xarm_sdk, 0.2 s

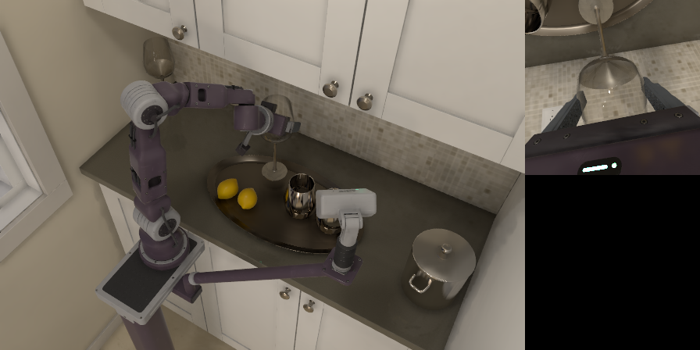R 507 -100 1161, 74 10 -66, -13 99 0, 98. Camera -377 -590 2116, 56 34 -76, 52 -85 0
arm.set_servo_cartesian([506.9, -100.0, 1160.8, 179.6, 48.5, -172.9])
arm.set_gripper_position(754)

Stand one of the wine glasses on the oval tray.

arm.set_servo_cartesian([509.1, -128.6, 1141.0, 179.9, 48.6, -175.2])
arm.set_gripper_position(678)
